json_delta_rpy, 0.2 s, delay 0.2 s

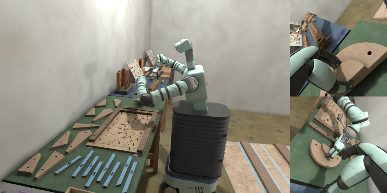R 402 -153 195, 0 0 -100, 35 94 0, 81, tips 13 -10 103, 18 89 104, 3 90 105. L 454 2 52, 0 0 -100, 12 99 0, 38, tips 13 -14 104, 17 -65 105, 3 -65 105. Base. Camera 127 1631 638, 19 -93 -32, -98 -21 4

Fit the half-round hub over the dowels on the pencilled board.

{"right": {"position": {"x": -0.1, "y": 0.6, "z": 0.1}}, "left": {"position": {"x": -0.1, "y": 48.9, "z": 7.5}, "rotation": {"roll": 0.1, "pitch": -0.1, "yaw": 9.9}, "grip": 0.29}}
